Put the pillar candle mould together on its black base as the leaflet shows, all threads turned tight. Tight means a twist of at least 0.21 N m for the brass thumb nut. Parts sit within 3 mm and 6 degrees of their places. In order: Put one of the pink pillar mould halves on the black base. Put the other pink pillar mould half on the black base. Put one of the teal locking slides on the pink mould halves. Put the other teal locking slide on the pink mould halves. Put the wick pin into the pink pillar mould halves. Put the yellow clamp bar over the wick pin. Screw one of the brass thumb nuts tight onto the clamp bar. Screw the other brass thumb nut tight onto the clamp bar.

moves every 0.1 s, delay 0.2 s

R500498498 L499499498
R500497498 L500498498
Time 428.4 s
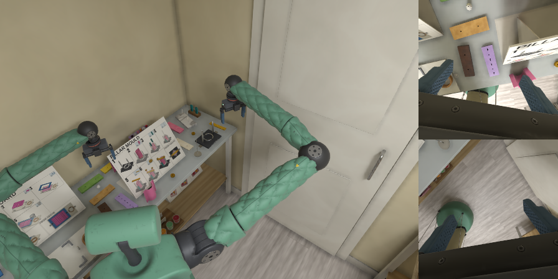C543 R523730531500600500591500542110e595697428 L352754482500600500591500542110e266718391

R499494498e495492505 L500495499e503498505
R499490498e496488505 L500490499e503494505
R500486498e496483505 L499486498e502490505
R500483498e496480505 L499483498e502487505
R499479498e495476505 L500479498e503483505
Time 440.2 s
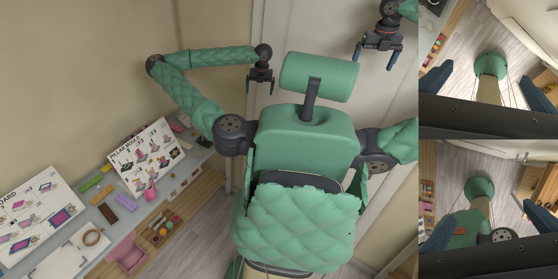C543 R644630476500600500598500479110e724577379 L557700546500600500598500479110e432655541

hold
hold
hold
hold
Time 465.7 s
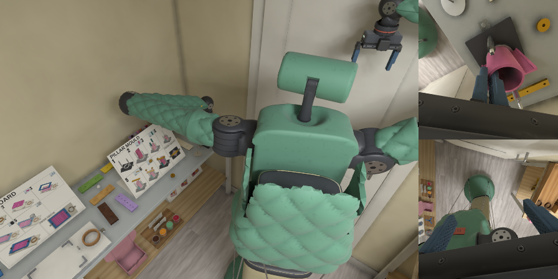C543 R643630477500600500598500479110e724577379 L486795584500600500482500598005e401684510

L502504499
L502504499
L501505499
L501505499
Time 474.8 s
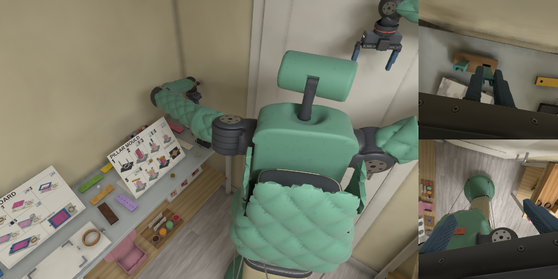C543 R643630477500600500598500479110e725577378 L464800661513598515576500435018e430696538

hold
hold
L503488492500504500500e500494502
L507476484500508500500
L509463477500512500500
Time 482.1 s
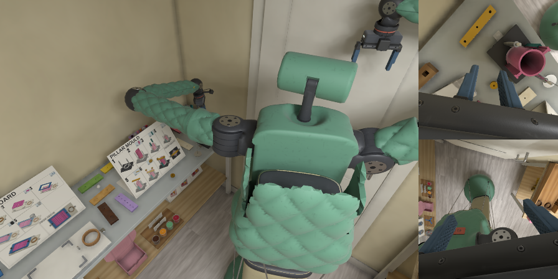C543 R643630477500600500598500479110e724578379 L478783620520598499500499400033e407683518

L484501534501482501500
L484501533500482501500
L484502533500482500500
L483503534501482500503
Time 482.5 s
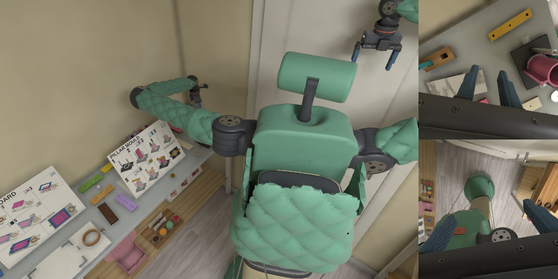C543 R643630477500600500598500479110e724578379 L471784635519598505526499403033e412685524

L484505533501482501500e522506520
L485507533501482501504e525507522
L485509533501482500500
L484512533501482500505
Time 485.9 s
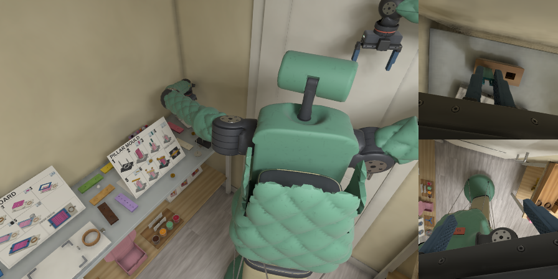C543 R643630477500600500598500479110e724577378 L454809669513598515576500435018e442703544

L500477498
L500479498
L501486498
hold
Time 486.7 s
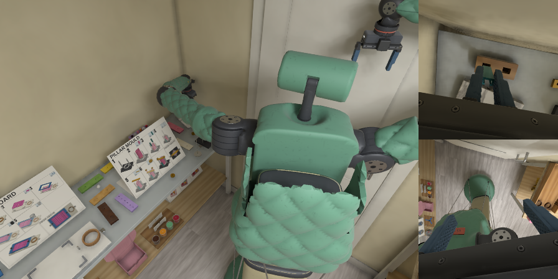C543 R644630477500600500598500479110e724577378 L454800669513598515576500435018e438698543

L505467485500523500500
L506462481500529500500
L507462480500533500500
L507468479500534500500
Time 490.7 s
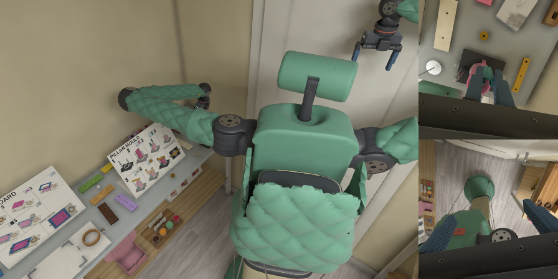C543 R643630477500600500598500479110e724577379 L475779600484598512559500581018e401679510

hold
hold
L501501498
L501505498
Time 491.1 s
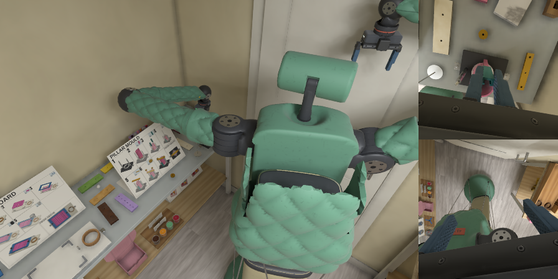C543 R643630477500600500598500479110e724577379 L475781600485598512562500579018e401679510

L501507498
L501506499
L501503499
hold
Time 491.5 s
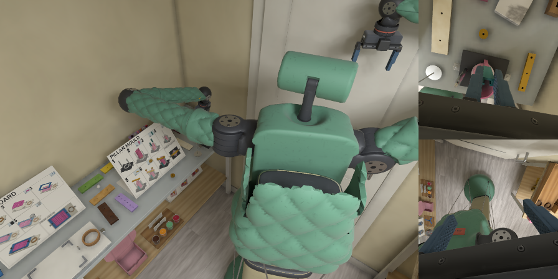C543 R643630477500600500598500479110e724577379 L475784600485598512562500579018e401680510

hold
hold
L501507498
L501517499
L501523499
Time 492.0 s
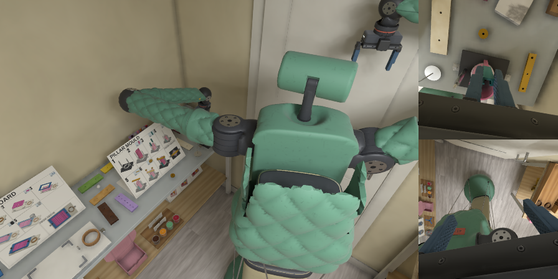C543 R643630477500600500598500479110e724577379 L475784600485598512562500579018e401681511

L501525499
L500525499
L500524499
L500523498e509506511
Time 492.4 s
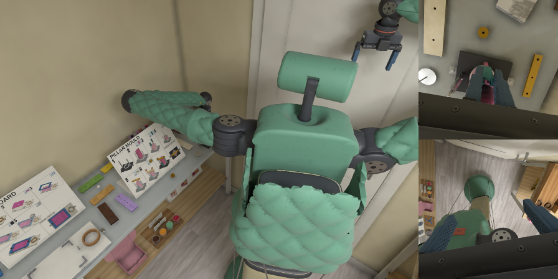C543 R643630477500600500598500479110e724577379 L475795600485598512562500579018e404685514

L501520498e508507509
L501514499e507506508
L500509499
hold
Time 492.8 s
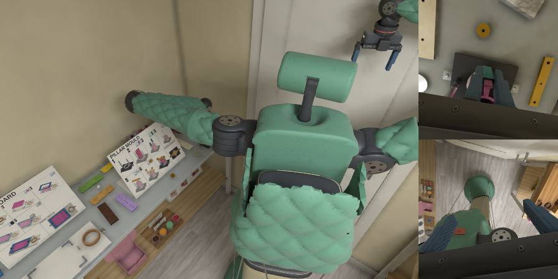C543 R644630477500600500598500479110e724577379 L475806600485598512562500579018e406687516

L501499499
hold
L501499499
L501499499500500499515
hold
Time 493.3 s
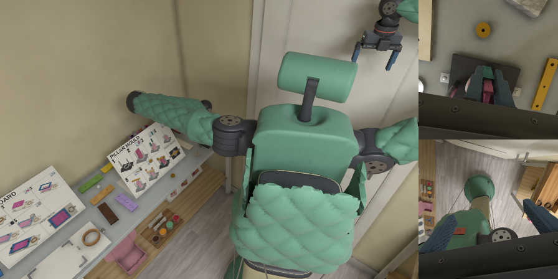C543 R643630477500600500598500479110e724577379 L475807600485598512562500579018e407687517

hold
hold
L501496499
L501487499
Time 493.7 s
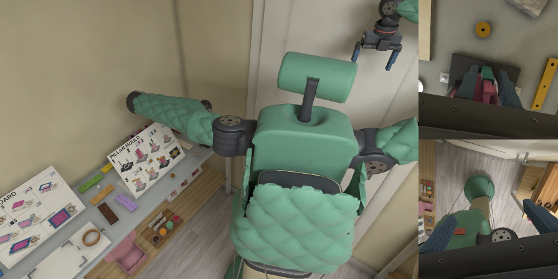C543 R643630477500600500598500479110e724577379 L475808600486598512562499579033e406688516

L501476498
L500464496
L498457492500499500500
L497459480499496499500
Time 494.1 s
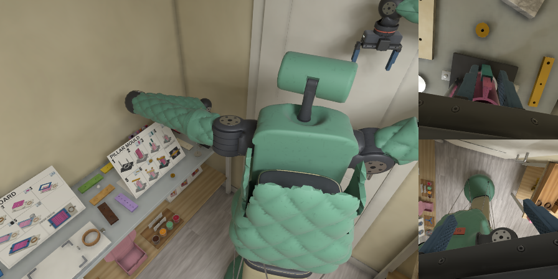C543 R643630477500600500598500479110e724578379 L475799599486598512562499579033e404685514

L495465467498493497500
L494474458497492496500
L493480453496491495503e481490469
L492489450496490495500
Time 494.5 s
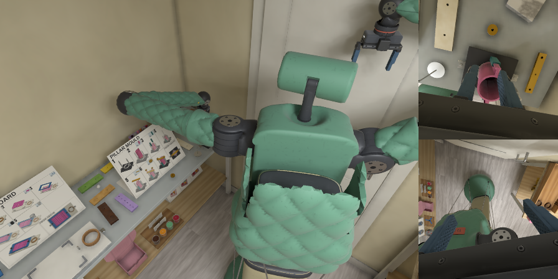C543 R643630477500600500598500479110e724577379 L473784587489599509555499584033e395680501

L492494449496489495504
L493499451496490495500
L493500455497491495500
L495501465498493496500
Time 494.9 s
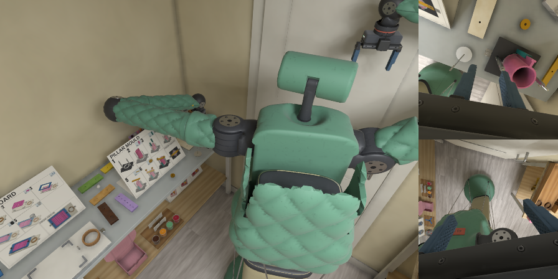C543 R643630477500600500598500479110e724577379 L469781566495600503542500591039e387677485

L497500475499495497500
L499499486499498498500
hold
hold
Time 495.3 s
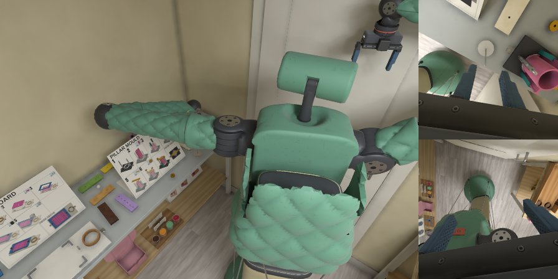C543 R643630477500600500598500479110e725577379 L468782555500600501535499594039e384676476

hold
hold
hold
L501506499500500500492
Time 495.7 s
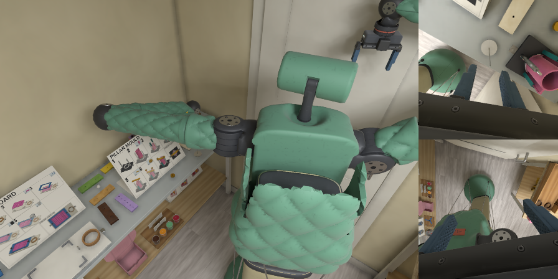C543 R644630477500600500598500479110e724577379 L468782555500600500535500594039e384676476

L501514501500499500487
L501518501
L501517500500500500486
L501515499
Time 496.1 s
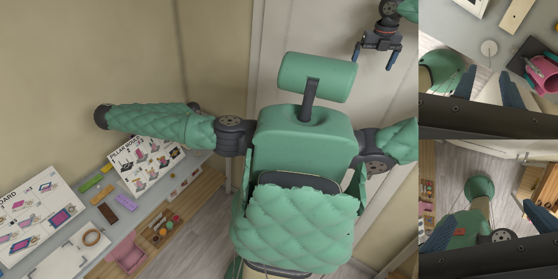C543 R643630477500600500598500479110e724577379 L468786556500600500534500594026e385677479

L500512499
L501507498
L501501498
hold
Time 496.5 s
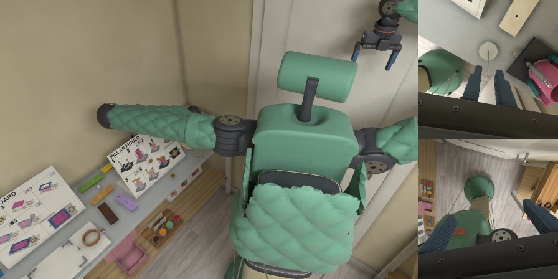C543 R643630477500600500598500479110e725577379 L468793556500600500534500594022e386679481

L501498499500500501478
hold
hold
hold
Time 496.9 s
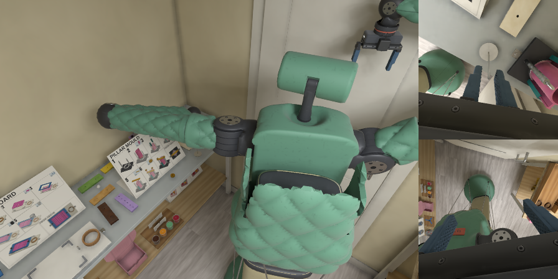C543 R643630477500600500598500479110e724577379 L468793556499600500534500594015e386679481

L500497499
L500490499
L501483498
L501481498
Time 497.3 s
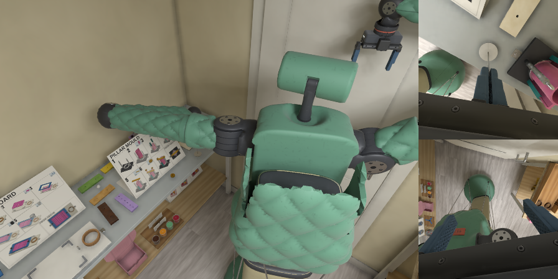C543 R643630477500600500598500479110e724577379 L468793556499600500534500594002e385679480

L501483499
L501489499
hold
hold
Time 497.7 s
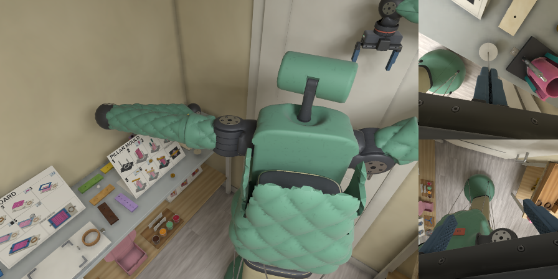C543 R643630477500600500598500479110e725577379 L468786556499600500534500594002e385677478

hold
L500498499
hold
L500498499
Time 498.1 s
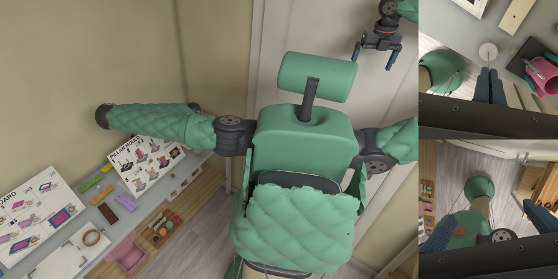C543 R643630477500600500598500479110e724577379 L468786556499600500534500594002e385677478

hold
hold
hold
L503489503500499500500
L505477508500498500500
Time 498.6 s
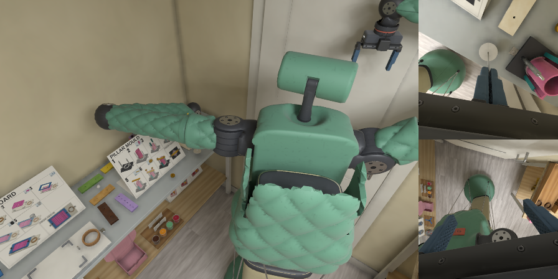C543 R644630477500600500598500479110e724577379 L468786556499600500534500594002e385677478

L507466513501497500500
L509458516500497500500
L511454519500496500500
L513453521500496500500e505494516
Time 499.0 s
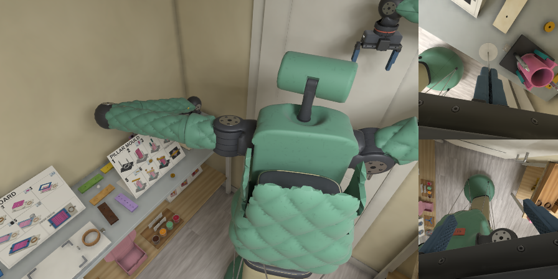C543 R643630477500600500598500479110e725577379 L470773561500600500531500595002e385676479

L514456523500495500500e507494520
L515460528500494500500e510494526
L518477534500493500500e515497535
L521492540501492500500e521500543
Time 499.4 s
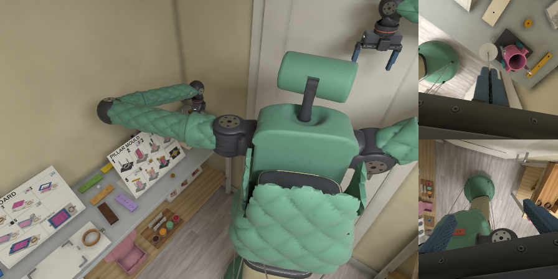C543 R644631477500600500598500479110e724577379 L475755572500600500523500597002e387674486

L520510538501492500500e522503542
L518520533501493500500
L511523520501496500500
L506518509501498500500
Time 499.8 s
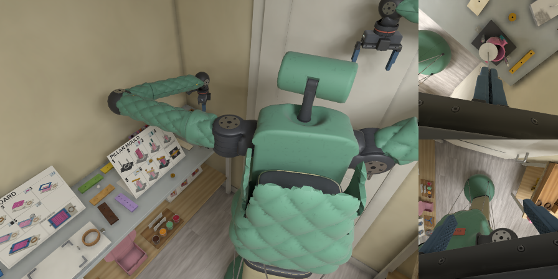C543 R644631477500600500598500479110e724577379 L484759590500600500511500599002e396674502

L502509502
L501502498
hold
hold
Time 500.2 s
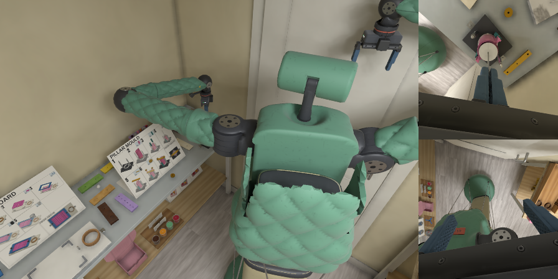C543 R643630477500600500598500479110e724577379 L485763592500600501510499599002e398676505

hold
hold
L501499500
hold
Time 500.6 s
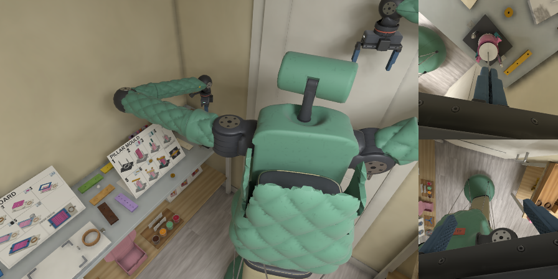C543 R644630477500600500598500479110e724577379 L485764592500600501510499599002e398676506

L501498499
hold
hold
hold
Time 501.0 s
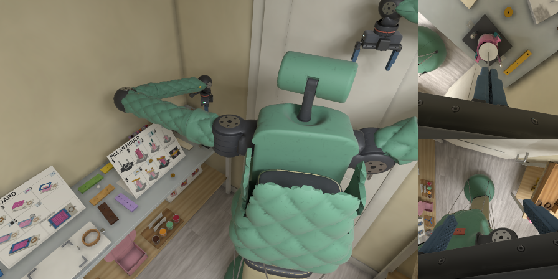C543 R643630477500600500598500479110e724577379 L485764592500600501510499599002e398676506

L501502498
L501506497
L501507498
L501506499
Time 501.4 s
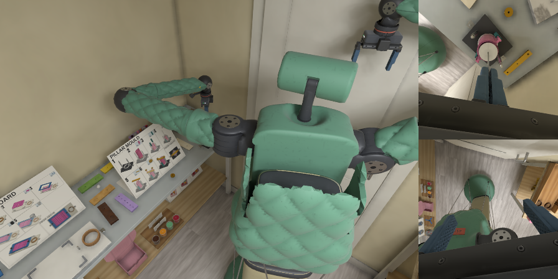C543 R644630477500600500598500479110e724577379 L485765592500600501510499599002e398676506

L501503498
hold
hold
hold
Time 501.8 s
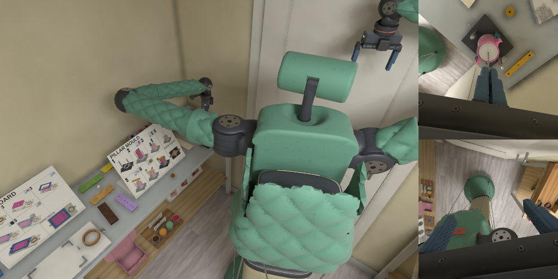C543 R643630477500600500598500479110e724577379 L485768591500600501510499599002e398677506

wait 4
L501507498
L501517498
L500523498
L501524499
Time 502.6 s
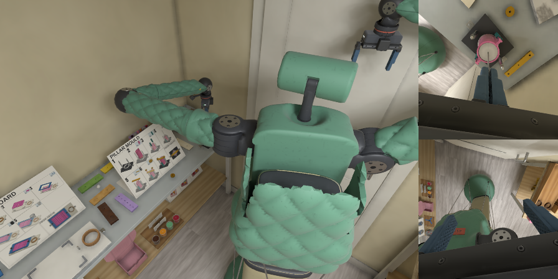C543 R643630477500600500598500479110e724577379 L485770591500600501510499599002e399678507

L501525499e508506511
L501525499
L501522499
L501520498
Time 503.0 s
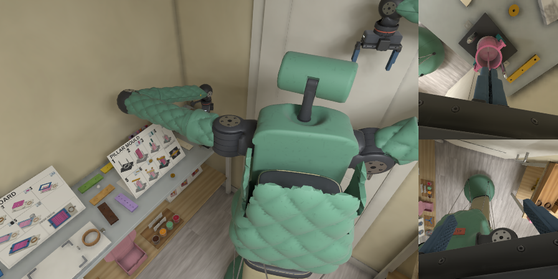C543 R643630477500600500598500479110e724577379 L485781591500600501510499599002e401681510

L500514498
L500509499
hold
L501500499
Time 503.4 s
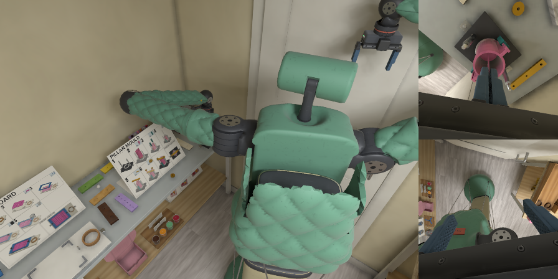C543 R643630477500600500598500479110e724577379 L485790591500600501510499599002e402683511

hold
hold
L501499498500500500518
hold
hold
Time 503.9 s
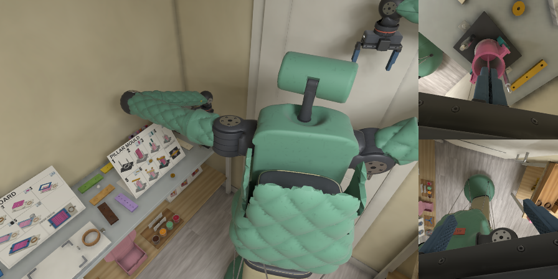C543 R644630477500600500598500479110e724577379 L485790591500600501510499599005e402683511

hold
L501492499
L502482501500501500500
L506473509500504500500
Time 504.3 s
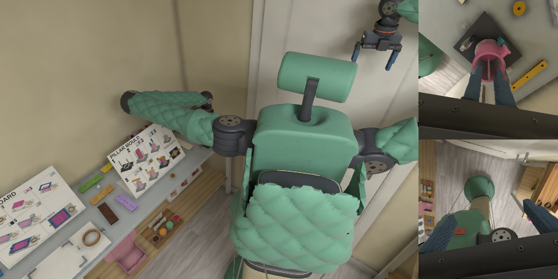C543 R643630477500600500598500479110e724577379 L485790591500600501510499599020e402683511

L512470520500509500500
L517476530500514501500e521495528
L520489536500517501500e526497533
L522504538500517500507
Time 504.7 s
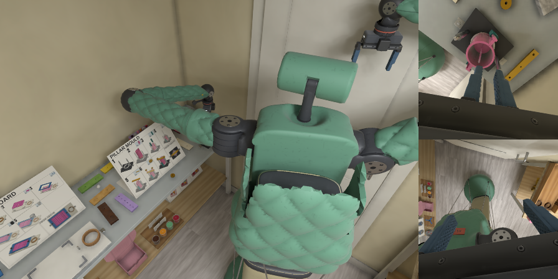C543 R643630476500600500598500479110e724577379 L489780599500600500522500597020e405681516

L520521535500516500500
L516531530500514500517
L513538524500511500500
L511542519501509500514
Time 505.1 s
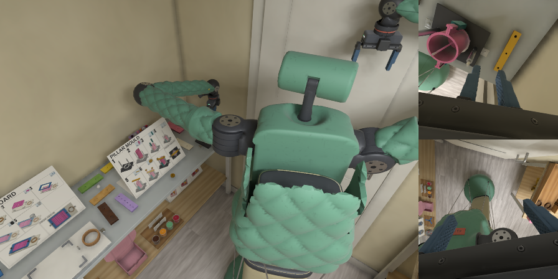C543 R644631477500600500598500479110e724577379 L497787615500600500545500589040e417684529

L510542515501508500500
L508537512501507500506e526519518
L506528509501504500500
L503516505501502500500
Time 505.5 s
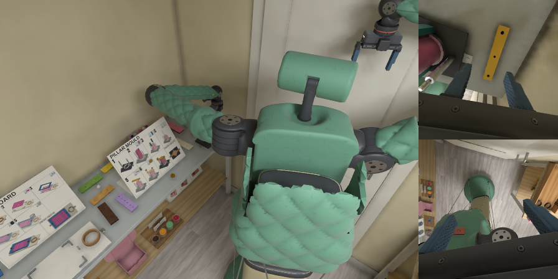C543 R643630477500600500598500479110e724577378 L501805623500600499556501583060e427693537

L501506501
hold
hold
hold
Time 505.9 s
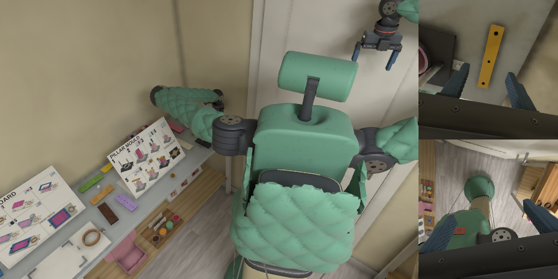C543 R644630477500600500598500479110e724577378 L502810625500600500557500582060e430695538

L501506499500500500494
L501515500500500500486
L500521500
L500520500500500501483
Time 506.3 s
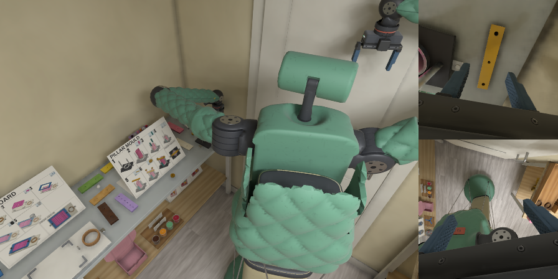C543 R644630477500600500598500479110e724577379 L502814625500600500557500582047e431697539

L500519499
L500514499501500500500
L500506498
hold
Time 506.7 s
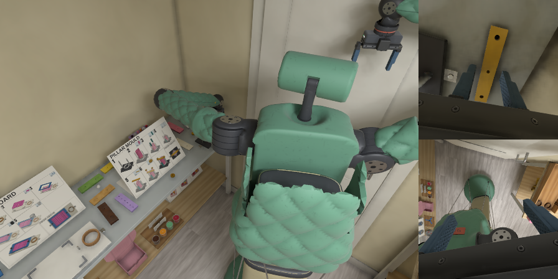C543 R644630477500600500598500479110e724577379 L502822625500600500557500582041e434701540

hold
L501499499500500500460
hold
hold
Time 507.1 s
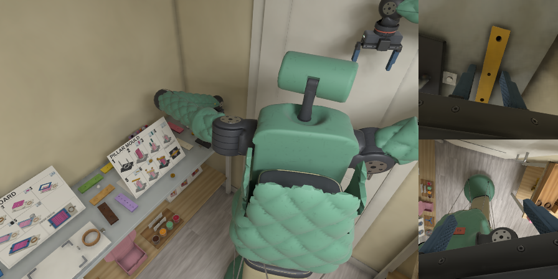C543 R644630477500600500598500479110e724577378 L502822625500600500557500582038e434702540

L500498499
L500496499
L500490499
L500483499
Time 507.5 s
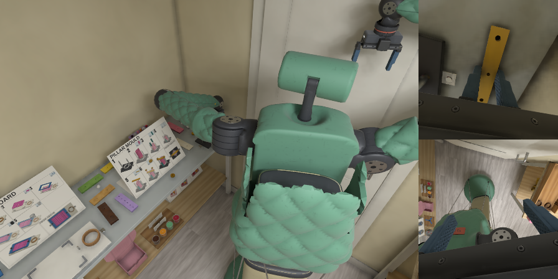C543 R644630477500600500598500479110e724577379 L502822625500600500557500582024e434702540

L500480499
L500482499
L501488499
hold
